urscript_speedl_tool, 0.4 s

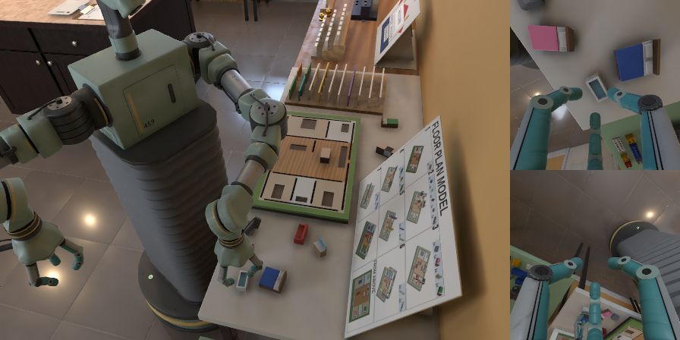R -494 718 443, 1 100 0, 25 0 97, 43, tips 0 -29 147, 26 15 147, -26 15 147. L -108 867 504, 0 100 0, 99 0 -15, 43, tips 0 29 147, 26 -15 146, -26 -14 146. Base. Camera 928, -5 70 71, 100 8 0

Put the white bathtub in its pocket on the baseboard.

speedl(in_tool([0.001, 0.000, 0.000, 0.00, 0.00, 0.00]), a=5) # right
rq_move(176) # right
set_thumb([0.000, 0.000, 0.000]) # right
set_index([0.000, 0.000, 0.000]) # right
set_middle([0.000, 0.000, 0.000]) # right
speedl(in_tool([0.001, -0.001, 0.008, 0.01, 0.01, 0.01]), a=5) # left
rq_move(178) # left
set_thumb([0.000, 0.000, 0.000]) # left
set_index([0.000, 0.000, 0.000]) # left
set_middle([0.000, 0.000, 0.000]) # left
set_base([0.000, 0.000, 0.000])
